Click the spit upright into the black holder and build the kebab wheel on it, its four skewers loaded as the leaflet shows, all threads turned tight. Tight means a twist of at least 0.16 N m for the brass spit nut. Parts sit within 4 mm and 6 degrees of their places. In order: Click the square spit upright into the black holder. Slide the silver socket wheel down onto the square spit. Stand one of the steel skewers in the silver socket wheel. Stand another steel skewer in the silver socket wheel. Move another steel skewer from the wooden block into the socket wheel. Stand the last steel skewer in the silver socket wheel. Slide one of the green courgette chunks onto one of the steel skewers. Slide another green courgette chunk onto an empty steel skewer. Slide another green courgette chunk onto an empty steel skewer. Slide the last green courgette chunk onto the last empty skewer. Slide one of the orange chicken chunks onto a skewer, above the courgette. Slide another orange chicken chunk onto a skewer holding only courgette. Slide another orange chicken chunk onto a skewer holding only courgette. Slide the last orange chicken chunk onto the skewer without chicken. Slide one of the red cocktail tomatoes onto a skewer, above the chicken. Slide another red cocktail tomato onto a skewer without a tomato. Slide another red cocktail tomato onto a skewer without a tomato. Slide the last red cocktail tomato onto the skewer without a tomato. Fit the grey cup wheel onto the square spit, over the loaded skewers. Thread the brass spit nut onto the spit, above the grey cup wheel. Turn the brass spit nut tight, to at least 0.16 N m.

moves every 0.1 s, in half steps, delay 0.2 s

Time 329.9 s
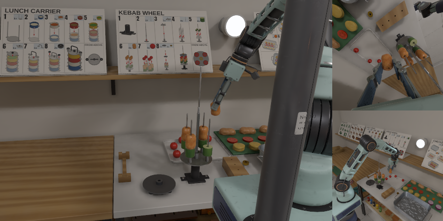C519 R551579506464593509482502402034e589477423

R470452402498480515500
R471468411498484515500
R480488435497490512500
R487502461497492508500
R495506485
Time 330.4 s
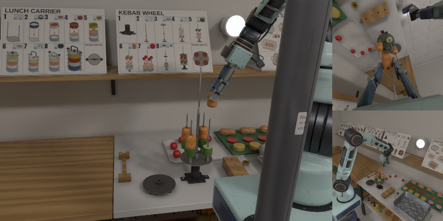C519 R543564481454589502499502400034e585465401

hold
R498500499
hold
R500500500
hold
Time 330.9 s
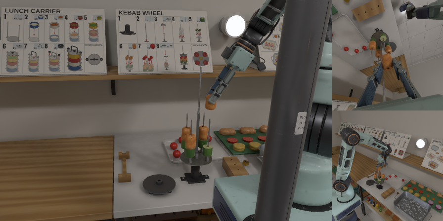C519 R541564476451587499503500400034e584465399

hold
R501516498
R501532498
R500540500
R502538501
R501532498
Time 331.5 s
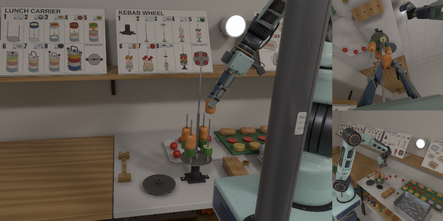C519 R542569476451587499503500400034e585465400

R500522500
R500510500
hold
hold
R500520500
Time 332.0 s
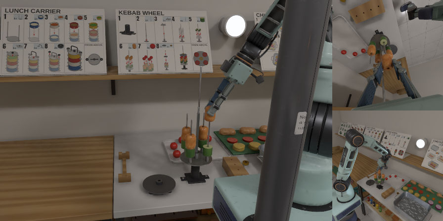C519 R542575476451587499503500400034e587467404

R500546500
R501576503
R501592503
R500584500
R501562498
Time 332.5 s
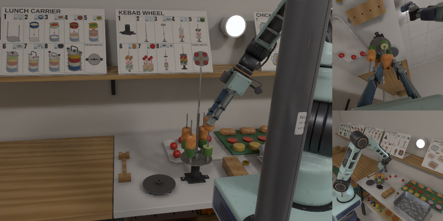C519 R542585476451587499503500400034e590470410

R501542498
R500528500
R500516500
hold
hold
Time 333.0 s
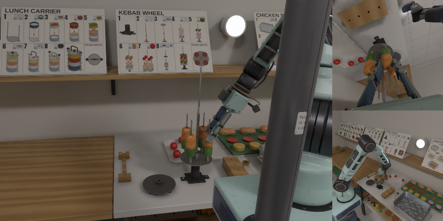C519 R542601476451587499503500400035e595476420

hold
hold
hold
R500500500500500500510
hold
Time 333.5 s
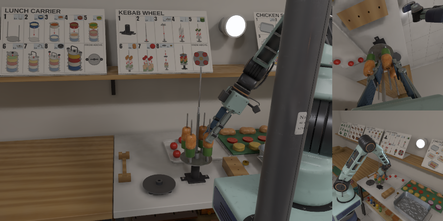C519 R542601476451587499503501400034e595477420

hold
hold
hold
hold
R509484501
R520466506
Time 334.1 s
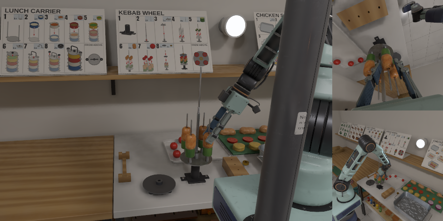C519 R542601476451587499503501400044e595477420

R539458527499504502500
R551464554499510502500
R552490583500514504500
R537518599500516507497
R512538607501518510500
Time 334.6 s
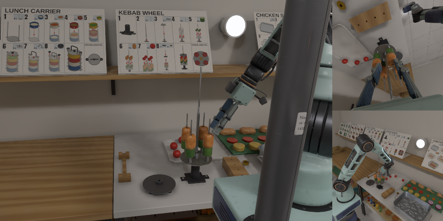C519 R549593482450587501499501400044e596475417

R485544602502516508500
R454552584502510501500
R428560568502506494500
R412562553500500488500
R408564544501496484500
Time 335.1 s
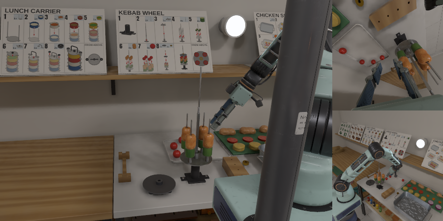C519 R550602508446584507487500401041e601491435

R408566536501494484500
R409568532501494484500
R416566527501494484500
R429558522501494487500
R454544513503496492500
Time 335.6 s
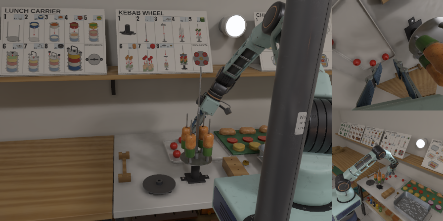C519 R526620520456590504491500400041e580505451

R474530507503498495500
R491514504
hold
hold
hold
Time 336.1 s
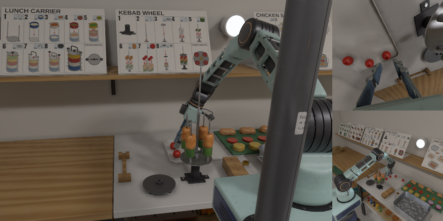C519 R515630524463593503494501400041e568514456

hold
R500516500
R500532500498500499500
R498544499
R498546499
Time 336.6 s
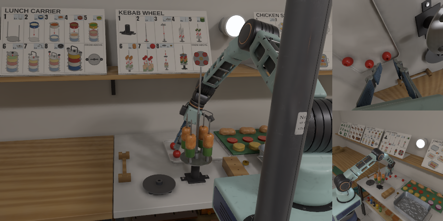C519 R515631524463593503494501400041e568515456

R501538498
R501526498
R500512500
hold
hold
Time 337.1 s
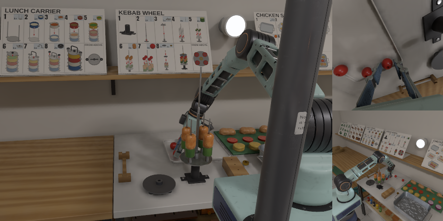C519 R515642523463593502494500400041e567522459

R500500500
R500500500500500500489
hold
hold
hold
hold
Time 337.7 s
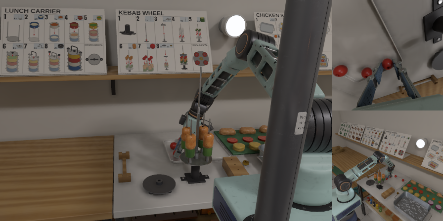C519 R515642523463593503494500400035e567522459

hold
R502476501
R504448498
R515414491
R525392483499498497500
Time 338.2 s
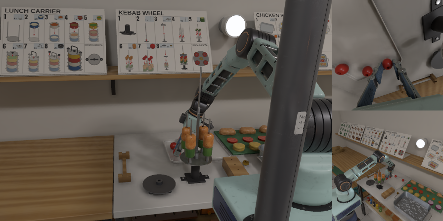C519 R515638524463593503494501400034e568521459

R536378478e511408453
R539378473498496496500e511412445
R541382469498496496500
R543382466498496496500
R544384461497496498500
